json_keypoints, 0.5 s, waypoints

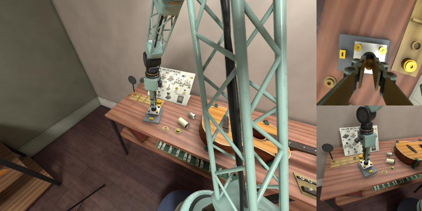R 685 189 110, 1 0 -100, 95 -30 0, 18. Base. Head -5 42. Camera 63 203 653, 74 -6 -67, -8 -100 0
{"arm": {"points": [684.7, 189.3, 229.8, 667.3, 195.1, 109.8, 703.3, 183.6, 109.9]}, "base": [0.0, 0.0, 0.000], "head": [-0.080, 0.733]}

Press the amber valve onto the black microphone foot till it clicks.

{"arm": {"points": [684.8, 188.9, 230.8, 659.7, 197.9, 110.8, 711.0, 180.8, 110.9]}, "base": [-0.5, 0.4, 0.000]}
